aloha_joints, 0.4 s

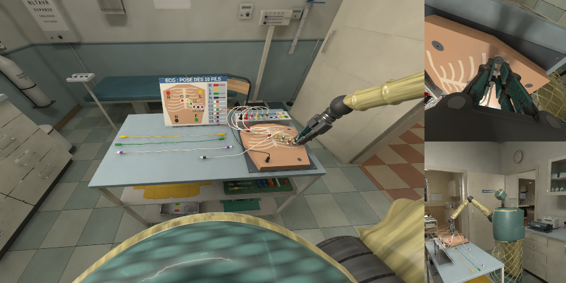R joints 155 49 -17 104 -18 -47 -110, 594 -565 894, 3 39 -92, -100 7 0, 14. Torso joints 606. Base. Head -8 47. Camera 129 -12 1454, 68 -9 -73, -14 -99 0
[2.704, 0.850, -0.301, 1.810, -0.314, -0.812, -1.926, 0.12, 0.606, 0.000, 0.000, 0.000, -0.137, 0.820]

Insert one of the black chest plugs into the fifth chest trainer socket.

[2.678, 0.859, -0.291, 1.804, -0.319, -0.799, -1.928, 0.07, 0.605, 0.000, 0.000, 0.000, -0.138, 0.820]
